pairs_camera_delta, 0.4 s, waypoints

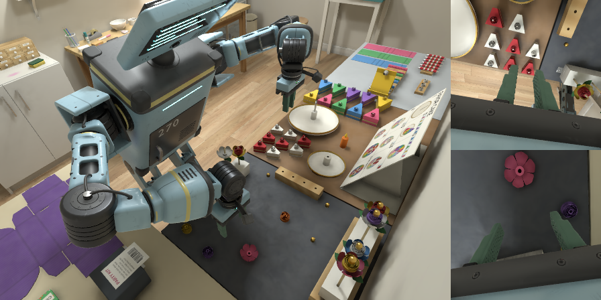R 23 223 812, 8 73 67, -70 52 -48, 70. L 228 -159 978, 8 72 69, -64 56 -52, 24. Base. Camera 819, -7 -73 -68

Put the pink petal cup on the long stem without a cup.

R: position x=+49 y=+72 z=-2 rotation rx=+0.1 ry=-5.4 rz=-4.0 | L: position x=+0 y=+0 z=+0 | base forward=+0 left=+0 turn_left=+0.0
